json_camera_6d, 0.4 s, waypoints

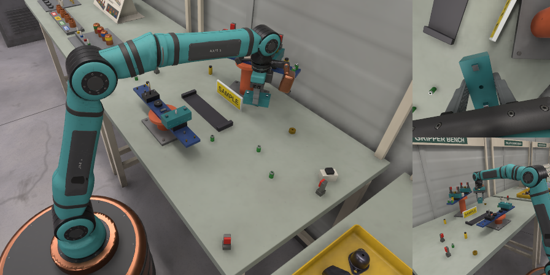R 190 -152 1174, 0 74 67, 29 -64 71, 44. Base. Camera 787, 0 -74 -67
{"arm": {"position": [0.190, -0.152, 1.174], "rotation": [-0.956, -0.197, 0.218, 0.294, -0.645, 0.705], "gripper": 0.044}, "base": [0.000, 0.000, 0.000]}

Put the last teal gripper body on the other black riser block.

{"arm": {"position": [0.037, -0.213, 1.135], "rotation": [-0.999, 0.025, -0.033, -0.041, -0.672, 0.739], "gripper": 0.034}, "base": [0.000, 0.000, 0.000]}
